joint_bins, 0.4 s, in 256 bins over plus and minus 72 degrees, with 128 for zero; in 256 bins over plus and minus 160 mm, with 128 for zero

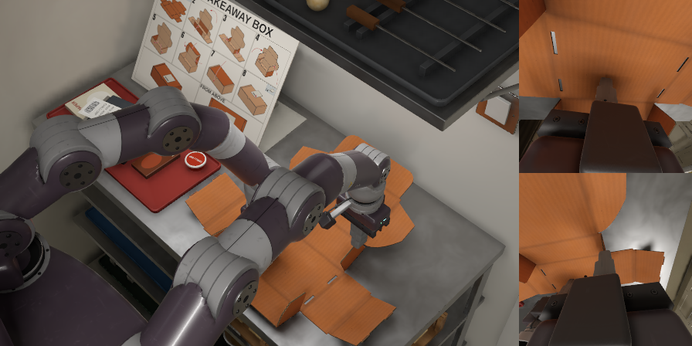R joints -8 65 13 48 0 52 8, 610 -115 88, 4 0 -100, -1 -100 0, 0. L joints -18 58 21 70 14 32 5, 494 21 15, -4 -12 -99, 0 -99 12, 0. Torso joints 807. Base. Camera -163 -623 1311, 46 47 -75, 71 -70 0

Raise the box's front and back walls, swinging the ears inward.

127 116 136 141 128 116 129 0 128 128 128 128 128 128 128 0 128 128 128 128
